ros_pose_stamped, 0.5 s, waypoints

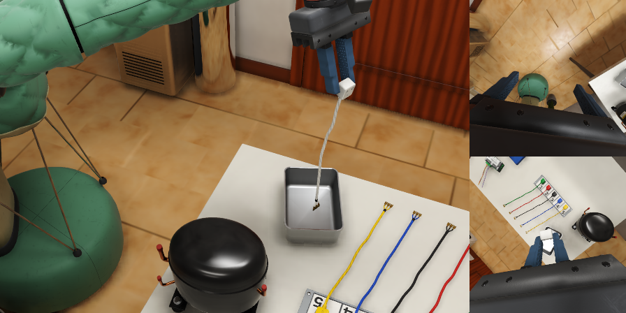R 701 -699 399, 15 -34 -93, -92 -40 0, 21. L 747 -87 346, 0 0 -100, 0 -100 0, 110. Camera 399 -1291 913, 16 67 -72, 97 -24 -1
right_pose: {position: {x: 0.7014, y: -0.6988, z: 0.3990}, orientation: {x: 0.820, y: -0.539, z: 0.159, w: 0.106}}
right_gripper: {position: 0.0210}
left_pose: {position: {x: 0.7465, y: -0.0875, z: 0.3456}, orientation: {x: -1.000, y: 0.000, z: 0.001, w: 0.001}}
left_gripper: {position: 0.1100}

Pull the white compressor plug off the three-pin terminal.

right_pose: {position: {x: 0.7014, y: -0.6986, z: 0.3992}, orientation: {x: 0.820, y: -0.540, z: 0.159, w: 0.106}}
right_gripper: {position: 0.0000}
left_pose: {position: {x: 0.7466, y: -0.0874, z: 0.3455}, orientation: {x: -1.000, y: 0.000, z: 0.001, w: 0.001}}
